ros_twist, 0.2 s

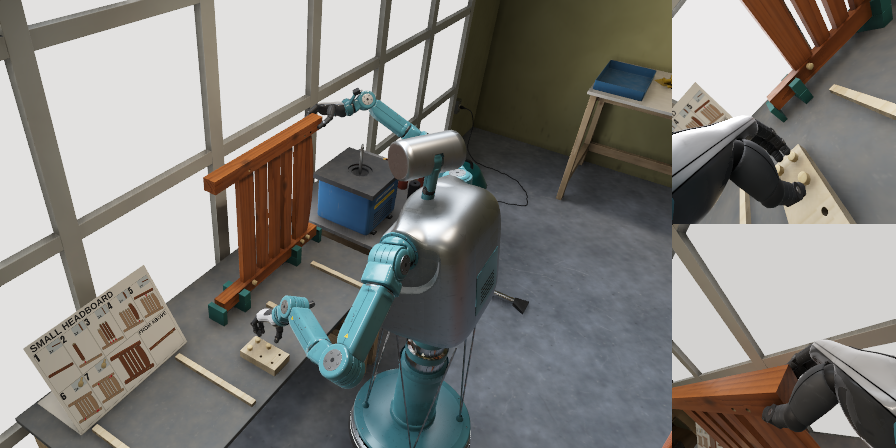R 642 -215 543, 0 94 -34, 100 0 0, 38, tips 15 18 124, 20 71 126, 5 71 125. L 413 351 88, 1 2 -100, -100 2 -1, 44, tips 15 -18 124, 21 -76 126, 4 -76 126. Base. Camera -380 1364 1474, 40 -70 -59, -85 -53 6

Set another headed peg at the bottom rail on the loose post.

right_twist: {linear: {x: 0.000, y: 0.000, z: 0.000}, angular: {x: 0.00, y: 0.00, z: 0.00}}
right_gripper: {position: 0.024}
right_thumb: {thumb_x: 0.000, thumb_y: 0.000, thumb_z: 0.000}
right_index: {index_x: 0.000, index_y: 0.000, index_z: 0.000}
right_middle: {middle_x: 0.000, middle_y: 0.000, middle_z: 0.000}
left_twist: {linear: {x: -0.008, y: 0.019, z: -0.059}, angular: {x: -0.05, y: 0.04, z: 0.05}}
left_gripper: {position: 0.043}
left_thumb: {thumb_x: 0.000, thumb_y: 0.000, thumb_z: 0.000}
left_index: {index_x: 0.000, index_y: 0.000, index_z: 0.000}
left_middle: {middle_x: 0.000, middle_y: 0.000, middle_z: 0.000}
cmd_vel: {linear: {x: 0.000, y: 0.000}, angular: {z: 0.00}}
